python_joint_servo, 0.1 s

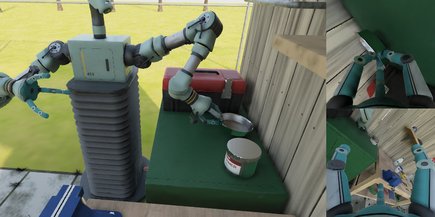R joints 44 46 -32 124 124 -51 54, 431 -47 208, 13 99 -7, 94 -10 31, 142, tips 0 -82 147, 71 41 147, -71 41 147. L joints -28 125 -11 133 -155 101 -54, 298 595 59, 0 79 -61, 0 -61 -79, 6, tips 0 16 147, 6 -5 147, -6 -5 147. Torso joints 334. Camera 1097 408 543, -87 -7 -48, -8 100 1
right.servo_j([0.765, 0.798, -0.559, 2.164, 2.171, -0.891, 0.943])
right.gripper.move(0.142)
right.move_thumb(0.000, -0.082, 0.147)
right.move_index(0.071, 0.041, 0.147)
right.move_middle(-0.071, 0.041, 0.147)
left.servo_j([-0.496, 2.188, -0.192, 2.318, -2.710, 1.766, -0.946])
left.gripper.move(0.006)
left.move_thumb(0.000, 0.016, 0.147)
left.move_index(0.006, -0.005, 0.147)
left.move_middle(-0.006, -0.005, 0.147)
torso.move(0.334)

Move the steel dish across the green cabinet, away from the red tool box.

right.servo_j([0.764, 0.798, -0.559, 2.162, 2.173, -0.892, 0.941])
left.servo_j([-0.503, 2.264, -0.063, 2.380, -2.622, 1.778, -0.965])
left.gripper.move(0.000)
left.move_thumb(0.000, 0.007, 0.144)
left.move_index(-0.001, 0.001, 0.142)
left.move_middle(0.002, 0.001, 0.142)
